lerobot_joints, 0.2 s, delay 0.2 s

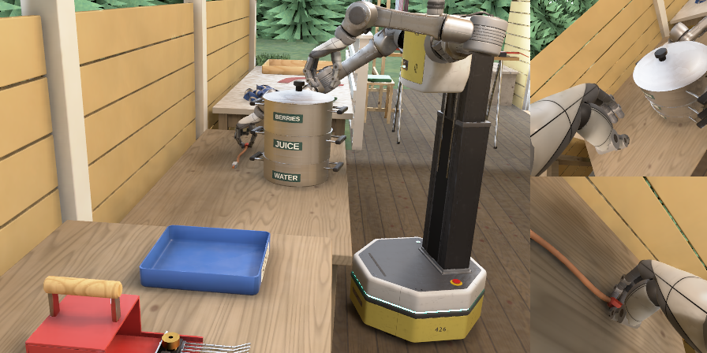R joints 44 33 -60 76 17 -70 70, 741 -253 18, -4 -17 -98, 96 -26 0, 14, tips 16 33 134, 26 63 135, 7 64 134, -11 43 69. L joints 42 94 -29 115 100 -60 1, 580 422 393, 0 0 -100, -82 57 0, 32, tips 15 -27 134, 25 -75 135, 6 -75 136, -11 -75 131. Torso joints 726. Base. Camera 1006 2088 660, -14 -94 -32, -99 14 2
{"right_j1.pos": 43.8, "right_j2.pos": 33.2, "right_j3.pos": -60.2, "right_j4.pos": 75.6, "right_j5.pos": 16.7, "right_j6.pos": -70.1, "right_j7.pos": 69.8, "right_grip.pos": 13, "right_thumb_x.pos": 15.7, "right_thumb_y.pos": 33.1, "right_thumb_z.pos": 133.7, "right_index_x.pos": 26.1, "right_index_y.pos": 62.8, "right_index_z.pos": 135.5, "right_middle_x.pos": 6.6, "right_middle_y.pos": 63.6, "right_middle_z.pos": 134.5, "right_ring_x.pos": -10.8, "right_ring_y.pos": 43.5, "right_ring_z.pos": 69.0, "left_j1.pos": 41.9, "left_j2.pos": 93.8, "left_j3.pos": -28.8, "left_j4.pos": 115.3, "left_j5.pos": 100.4, "left_j6.pos": -59.9, "left_j7.pos": 0.9, "left_grip.pos": 31, "left_thumb_x.pos": 14.6, "left_thumb_y.pos": -26.8, "left_thumb_z.pos": 134.2, "left_index_x.pos": 24.9, "left_index_y.pos": -75.0, "left_index_z.pos": 135.1, "left_middle_x.pos": 6.2, "left_middle_y.pos": -74.5, "left_middle_z.pos": 135.5, "left_ring_x.pos": -11.3, "left_ring_y.pos": -75.2, "left_ring_z.pos": 131.1, "t1.pos": 725.9, "forward.pos": 0.0, "left.pos": 0.0, "turn_left.pos": 0.0}

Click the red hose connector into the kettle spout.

{"right_j1.pos": 45.4, "right_j2.pos": 36.1, "right_j3.pos": -59.2, "right_j4.pos": 81.6, "right_j5.pos": 19.4, "right_j6.pos": -74.6, "right_j7.pos": 68.7, "right_grip.pos": 0, "right_thumb_x.pos": 17.8, "right_thumb_y.pos": 57.6, "right_thumb_z.pos": 125.2, "right_index_x.pos": 23.3, "right_index_y.pos": 49.4, "right_index_z.pos": 130.5, "right_middle_x.pos": 6.1, "right_middle_y.pos": 53.4, "right_middle_z.pos": 130.1, "right_ring_x.pos": -10.8, "right_ring_y.pos": 43.5, "right_ring_z.pos": 65.1, "left_j1.pos": 41.9, "left_j2.pos": 93.9, "left_j3.pos": -28.7, "left_j4.pos": 115.4, "left_j5.pos": 100.5, "left_j6.pos": -59.9, "left_j7.pos": 0.9, "left_grip.pos": 30, "left_thumb_x.pos": 14.5, "left_thumb_y.pos": -26.8, "left_thumb_z.pos": 134.2, "left_index_x.pos": 24.9, "left_index_y.pos": -75.0, "left_index_z.pos": 135.1, "left_middle_x.pos": 6.1, "left_middle_y.pos": -74.6, "left_middle_z.pos": 135.5, "left_ring_x.pos": -11.3, "left_ring_y.pos": -75.9, "left_ring_z.pos": 131.2, "t1.pos": 725.2, "forward.pos": 0.1, "left.pos": -0.2, "turn_left.pos": 0.0}
